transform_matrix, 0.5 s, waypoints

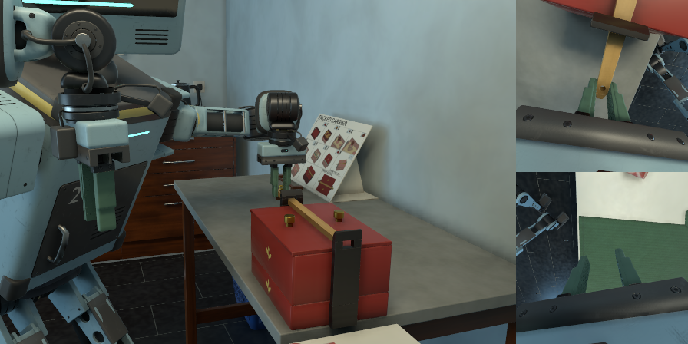R 411 -336 291, 1 0 -100, 88 -48 1, 41. L 389 309 166, -1 1 -100, -75 -66 0, 17. Base. Camera 836 -780 479, -41 88 -22, 91 43 1
right matrix: 0.479 0.878 0.012 0.411 0.878 -0.479 0.002 -0.336 0.007 0.009 -1.000 0.291; gripper: 0.041
left matrix: 0.657 -0.754 -0.013 0.389 -0.753 -0.657 0.015 0.309 -0.020 0.001 -1.000 0.166; gripper: 0.017
base: 0.000 0.000 0.000

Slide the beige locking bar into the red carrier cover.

left matrix: 0.657 -0.754 -0.014 0.395 -0.754 -0.657 0.006 0.303 -0.014 0.007 -1.000 0.168; gripper: 0.000
